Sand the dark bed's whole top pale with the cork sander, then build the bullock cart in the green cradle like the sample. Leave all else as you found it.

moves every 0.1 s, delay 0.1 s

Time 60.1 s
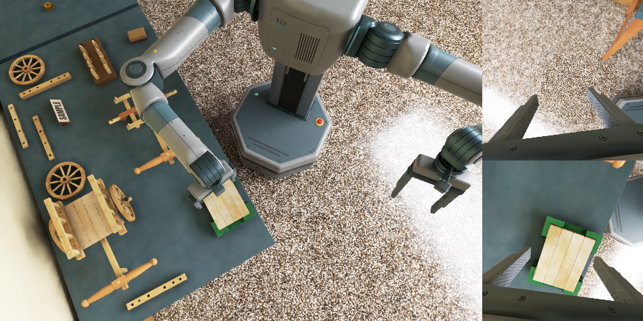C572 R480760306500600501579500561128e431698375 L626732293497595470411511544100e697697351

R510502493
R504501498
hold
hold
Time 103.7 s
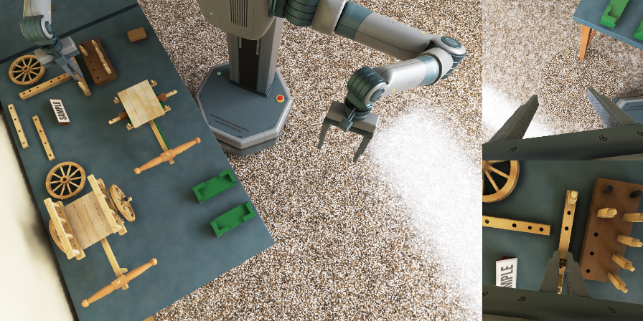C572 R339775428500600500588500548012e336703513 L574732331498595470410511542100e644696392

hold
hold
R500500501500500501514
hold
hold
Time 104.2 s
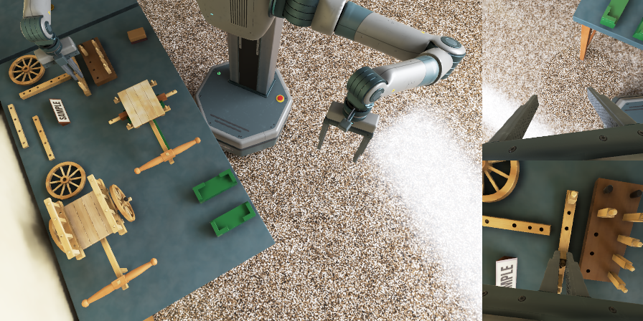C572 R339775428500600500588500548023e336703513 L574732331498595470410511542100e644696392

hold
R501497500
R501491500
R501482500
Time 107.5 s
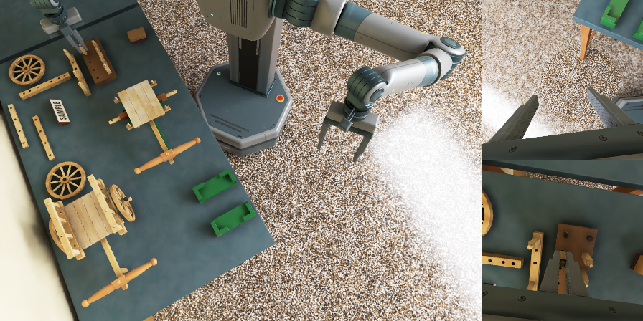C572 R342770456500600500588500548012e345699541 L574732331498595470410511542100e644697391

R483492471
R478499461
R478504461e485503461
R482506468e488502468
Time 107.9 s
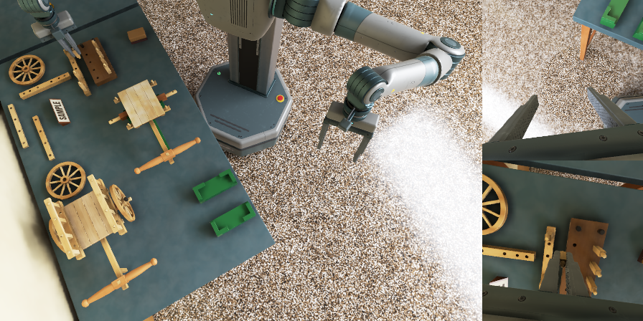C572 R337767448501600501588499548012e342700534 L574732331498595470410511542100e644697391

R488505478e492500479
Re496500490
hold
hold
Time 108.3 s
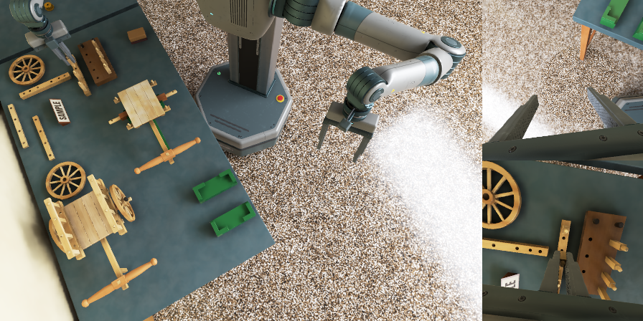C572 R333769441500600500588499548012e339700525 L574732331498595470410511542100e644696392

hold
hold
R501504500
R501508500
R501512500
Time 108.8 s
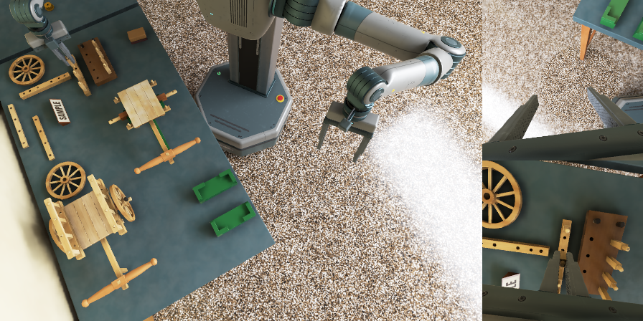C572 R333769440500600500588500548012e339700525 L574732331498595470410511542100e644696392

R500513501
R500513501
R500514501
R501514501
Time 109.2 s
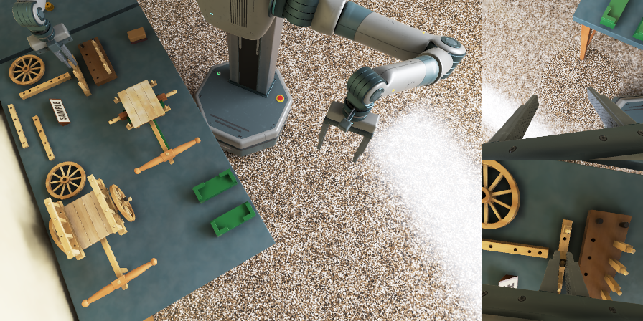C572 R333772440500600500588500548012e339701525 L574732331498595470410511542100e644696392

R500516501
hold
hold
R500504501
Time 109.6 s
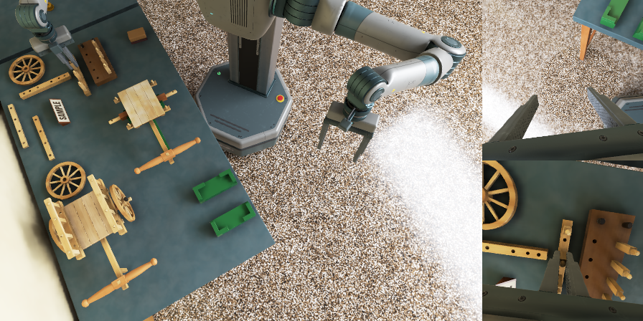C572 R333775441500600500588500548012e339701525 L574732331498595470410511542100e644696392

R500501501
hold
R500500500
hold
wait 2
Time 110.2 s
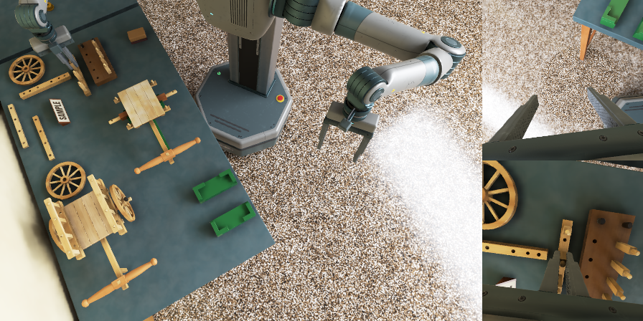C572 R333775440500600500588500548012e339701525 L574732331498595470410511542100e644696392

R501500501500500501524
hold
hold
hold
hold
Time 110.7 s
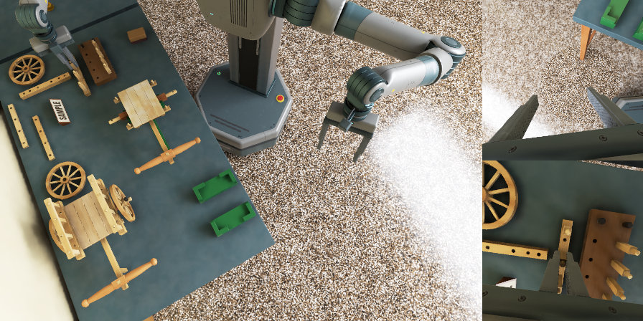C572 R333775440500600500588500548012e339701525 L574732331498595470410511542100e644696392

hold
hold
hold
R500497501
R500492501
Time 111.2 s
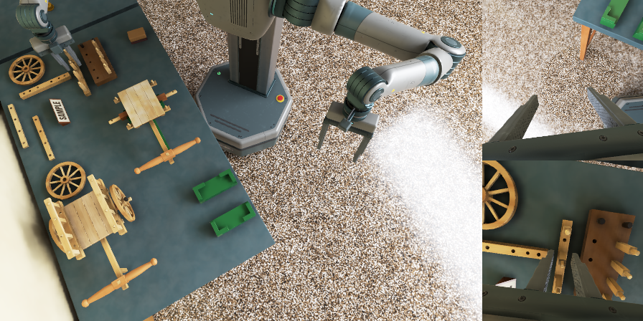C572 R333775440499600500588500548036e339701525 L574732331498595470410511542100e644696392

R500483500
R500475500
R501466500
R502458500
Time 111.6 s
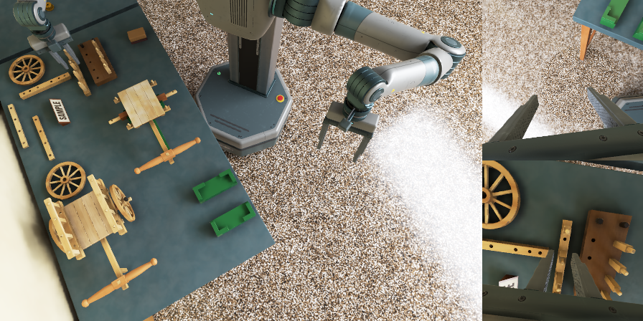C572 R333772440499600500588500548036e339701525 L574732331498595470410511542100e644696392

R503456498
R504459495
R506474491
R507495488
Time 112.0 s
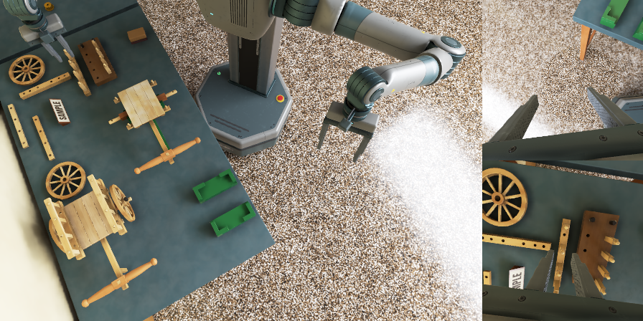C572 R333759440499600500588501548036e339699524 L574732331498595470410511542100e644696392

R508518487
R507536489e498503492 Le500501500
R505542492499500499500
R503537495
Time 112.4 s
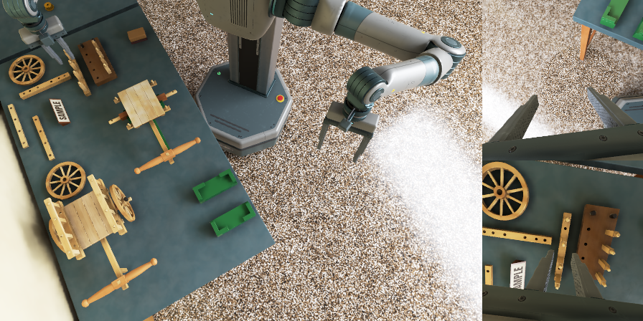C572 R335760436499600501588500548036e338700520 L574732331498595470410511542100e644696392

R502525498
hold
R501507501
hold
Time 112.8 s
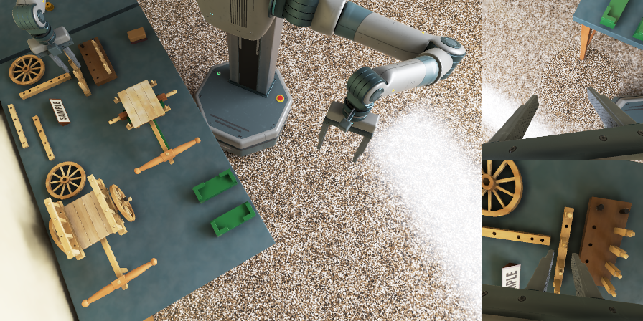C572 R336770434500600500588500548036e337701519 L574732331498595470410511542100e644697392

hold
hold
hold
R500504500
R500511500
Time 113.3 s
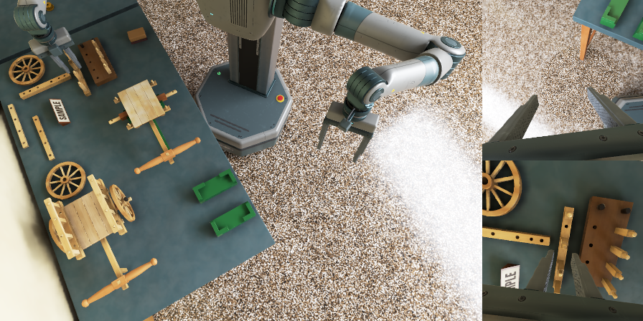C572 R336770434500600500588500548036e337701519 L574732331498595470410511542100e644697392

R500521500
R501529501
R501529501
R501524501
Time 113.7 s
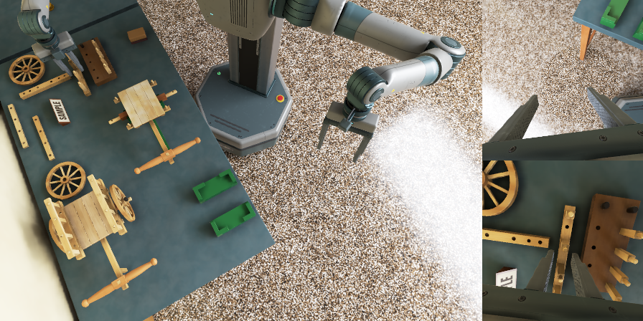C572 R336776434500600500588500548036e337702519 L574732331498595470410511542100e644697392

R500515501500500501500
hold
hold
hold
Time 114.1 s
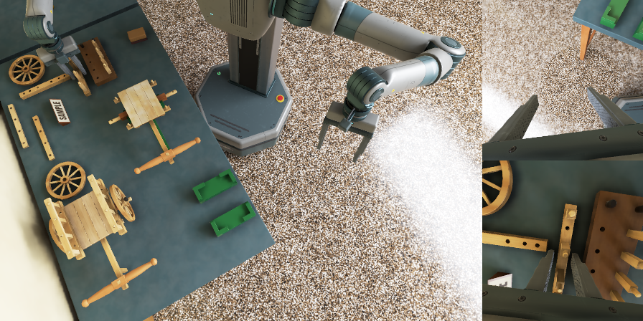C572 R336781434500600500588500548036e337703519 L574732331498595470410511542100e644697392

hold
R501500500500500500464
hold
hold
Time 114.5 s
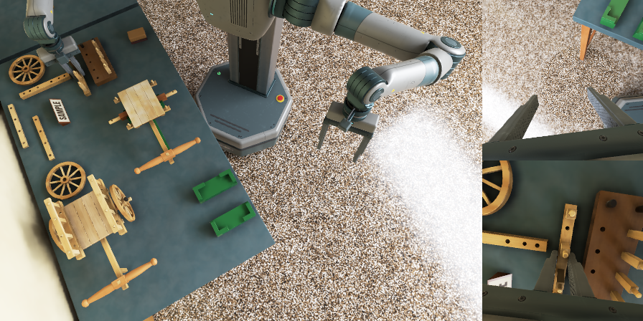C572 R336781434500600500588500548020e337703518 L574732331498595470410511542100e644697392

R500500501
R500499501
R500494501
R501487500
R507475498
R515463495
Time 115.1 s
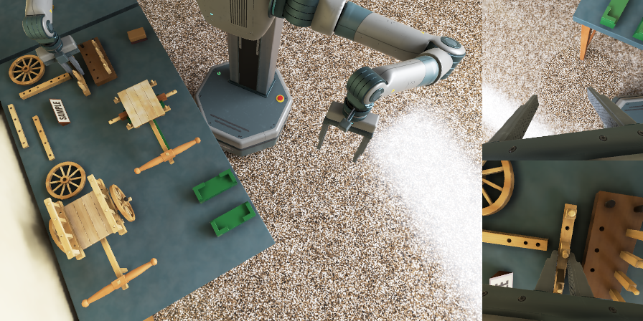C572 R336779434500600500588500548020e337703518 L574732331498595470410511542100e644697392

R529452490
R541446485
R553447480
R560451478e494487462 Le500500500
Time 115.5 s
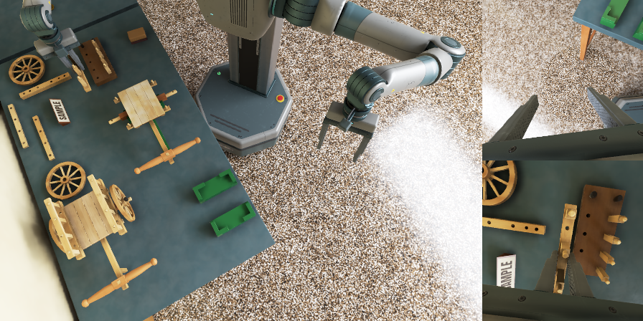C572 R343768431499600500588501548020e337701516 L574732331498595470410511542100e644697392

R567457475e494486455
R570463474e496484446
R573469473
R575473472
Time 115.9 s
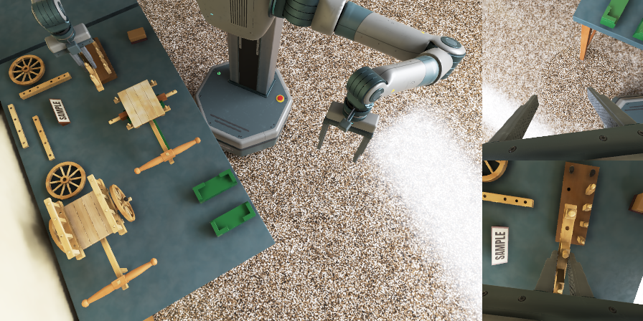C572 R364752423499600500588501548020e335697504 L574732331498595470410511542100e644696392

R577478471
R578482471e509485423
R578487471e514483421
R579491471
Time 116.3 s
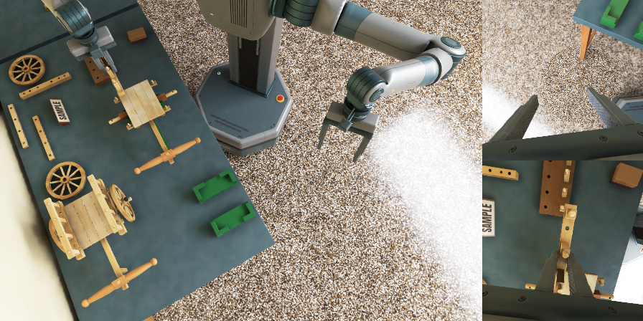C572 R387746413499600500588501548020e336693482 L574732331498595470410511542100e644696392

R579497470
R578502471
R571509473
R561514478
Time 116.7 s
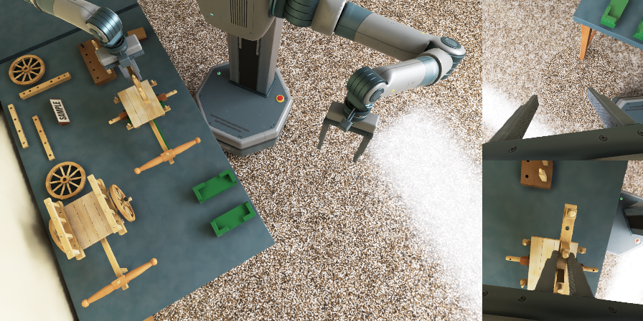C572 R411745404499600500588501548020e342689457 L574732331498595470410511542100e644697392

R544516484e524504455
R529516490e515506472
R515512495e508504486
hold
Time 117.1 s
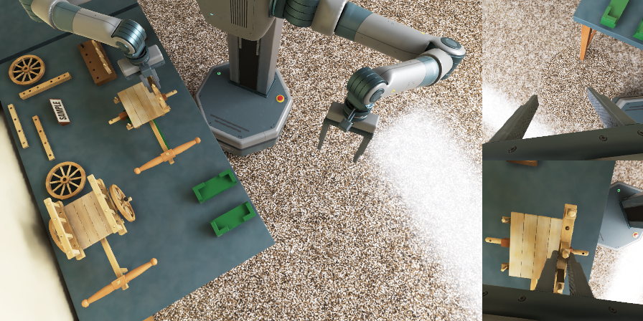C572 R425749399499600500588500548020e351689440 L574732331498595470410511542100e644697392

hold
hold
hold
R501504501
R501507501
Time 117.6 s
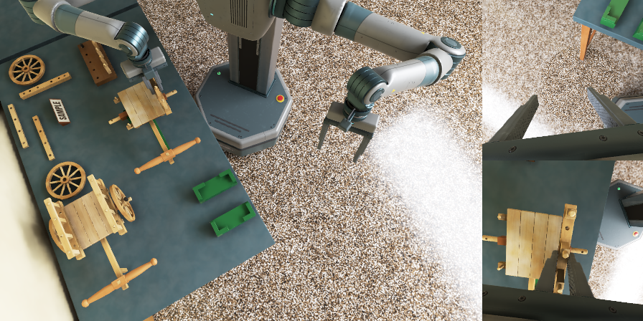C572 R426751398500600500588500548020e351690438 L574732331498595470410511542100e644697392

R501510501499500500500
R501511501
R500512501
R500513501
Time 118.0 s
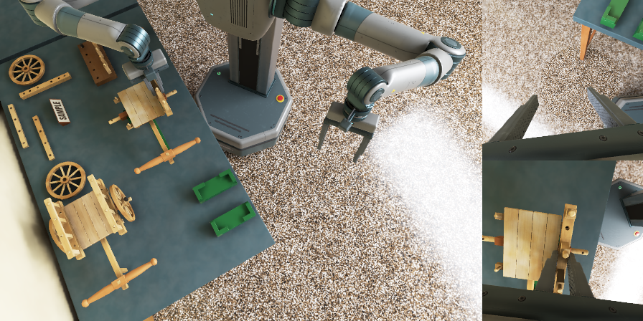C572 R426753398500600499588501548020e351692438 L574732331498595470410511542100e644697392

R500514501
R500516501
R500515501
R500513501
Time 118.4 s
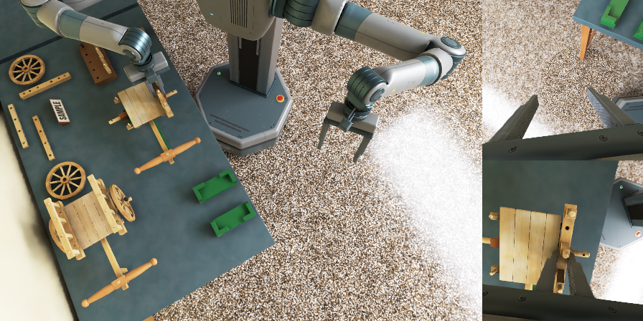C572 R426757398499600499588501548020e351694438 L574732331498595470410511542100e644697392

hold
hold
R500504501
R500501501
hold
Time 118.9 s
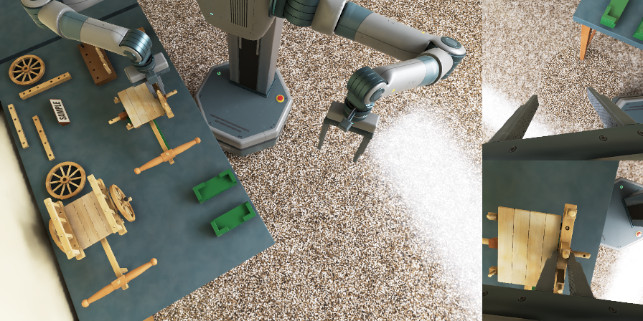C572 R426758398500600500588501548020e351695438 L574732331498595470410511542100e644697392

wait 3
R500503501
R500506501
R500509501
R500512501
hold
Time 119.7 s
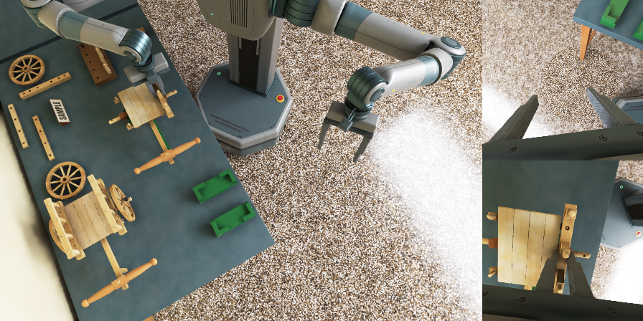C572 R426758398500600500588501548020e351695438 L574732331498595470410511542100e644697392

hold
R500507501
R500503501
R500502501
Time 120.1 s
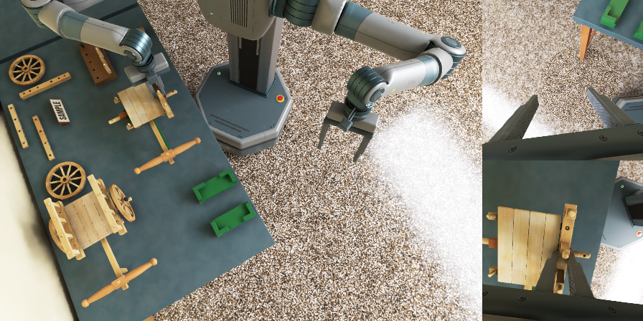C572 R426758398499600499588501548020e351696438 L574732331498595470410511542100e644697392

hold
hold
hold
R500500501500500500500
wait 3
R500500501500500500510
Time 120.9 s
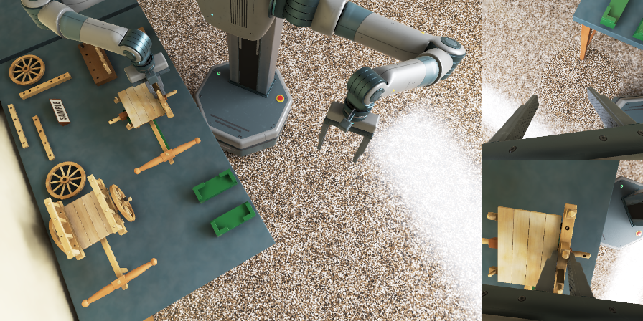C572 R426758398500600499588501548020e351696438 L574732331498595470410511542100e644697392

R500500501500500500509
hold
R500498501
R500495501
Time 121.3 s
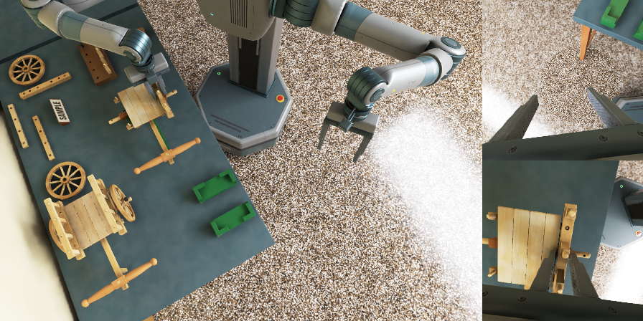C572 R426758398500600499588500548029e351696438 L574732331498595470410511542100e644697392

R500491501501499500500
R500489501
R500491501
hold
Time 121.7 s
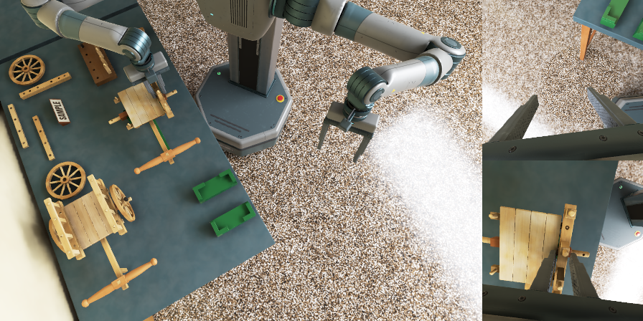C572 R426756398500600500588500548029e351694438 L574732331498595470410511542100e644697392

hold
hold
hold
R500500501500500500471
hold
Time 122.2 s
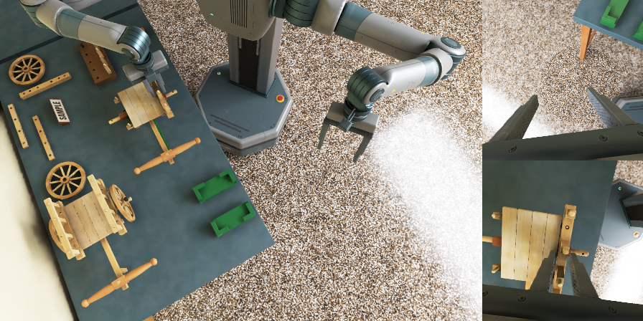C572 R426755398500600500587500549029e351694438 L574732331498595470410511542100e644697392

hold
hold
hold
R500502501
R500505501
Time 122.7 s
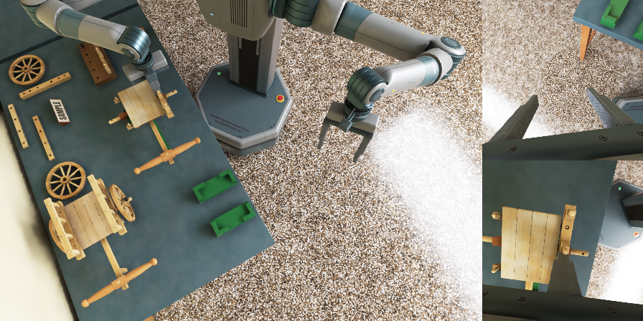C572 R426754398500600500587500549000e351693438 L574732331498595470410511542100e644697392

R499508501
R499510501
R499510501
R499511501
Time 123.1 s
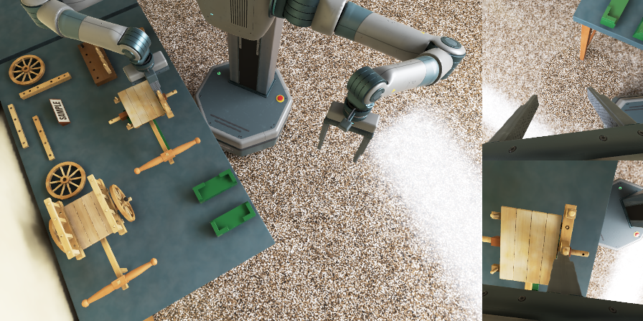C572 R426756398500600500587500549000e351694438 L574732331498595470410511542100e644697392

hold
R499509501
R499505501
R499501501
R499496502
R499493502
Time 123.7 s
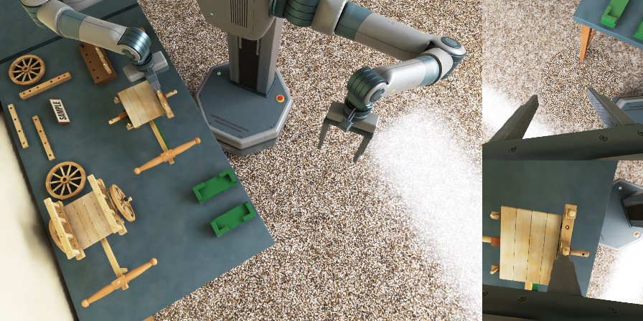C572 R426756398500600500587500549000e351694438 L574732331498595470410511542100e644697392

hold
R500494501
hold
hold
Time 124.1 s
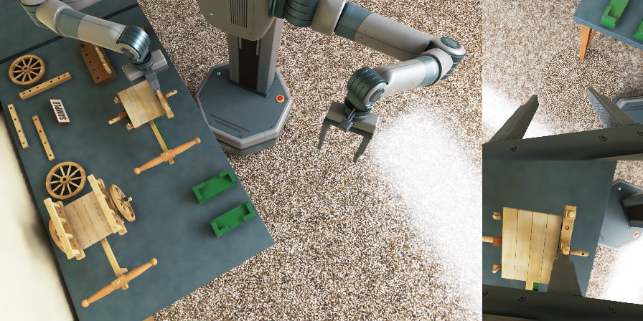C572 R426754398500600500587500549000e351693438 L574732331498595470410511542100e644697392

R500500501
hold
hold
hold
R500501502
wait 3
R499504503
R498508504
